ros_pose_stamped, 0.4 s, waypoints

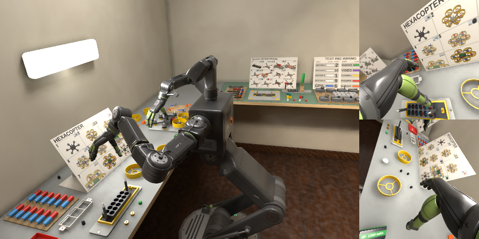R 365 -62 969, -1 -1 -100, 47 88 -1, 96, tips 15 -17 120, 21 111 121, 4 112 123, -12 112 119, -28 107 100. L 402 399 1008, 0 -1 -100, -94 -35 1, 96, tips 15 12 123, 21 -106 124, 4 -106 125, -13 -107 122, -28 -104 102. Base. Camera -305 1207 1590, 36 -85 -39, -93 -36 -8
right_pose: {position: {x: 0.3645, y: -0.0617, z: 0.9693}, orientation: {x: -0.243, y: -0.970, z: 0.006, w: 0.003}}
right_gripper: {position: 0.0960}
right_thumb: {thumb_x: 0.0148, thumb_y: -0.0171, thumb_z: 0.1201}
right_index: {index_x: 0.0215, index_y: 0.1109, index_z: 0.1214}
right_middle: {middle_x: 0.0042, middle_y: 0.1117, middle_z: 0.1226}
right_ring: {ring_x: -0.0124, ring_y: 0.1119, ring_z: 0.1186}
right_little: {little_x: -0.0281, little_y: 0.1070, little_z: 0.1004}
left_pose: {position: {x: 0.4020, y: 0.3991, z: 1.0078}, orientation: {x: 0.821, y: -0.571, z: 0.000, w: 0.004}}
left_gripper: {position: 0.0960}
left_thumb: {thumb_x: 0.0151, thumb_y: 0.0120, thumb_z: 0.1231}
left_index: {index_x: 0.0211, index_y: -0.1056, index_z: 0.1242}
left_middle: {middle_x: 0.0040, middle_y: -0.1062, middle_z: 0.1253}
left_ring: {ring_x: -0.0126, ring_y: -0.1069, ring_z: 0.1215}
left_little: {little_x: -0.0282, little_y: -0.1044, little_z: 0.1022}
base: {forward: 0.0000, left: 0.0000, turn_left: 0.000}

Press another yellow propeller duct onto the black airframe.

right_pose: {position: {x: 0.3713, y: 0.0212, z: 0.9687}, orientation: {x: -0.147, y: -0.989, z: 0.003, w: 0.000}}
right_thumb: {thumb_x: 0.0148, thumb_y: -0.0172, thumb_z: 0.1201}
right_middle: {middle_x: 0.0044, middle_y: 0.1111, middle_z: 0.1224}
right_ring: {ring_x: -0.0124, ring_y: 0.1115, ring_z: 0.1188}
right_little: {little_x: -0.0287, little_y: 0.1096, little_z: 0.0983}
left_pose: {position: {x: 0.4024, y: 0.3999, z: 1.0077}, orientation: {x: 0.821, y: -0.571, z: 0.001, w: 0.004}}
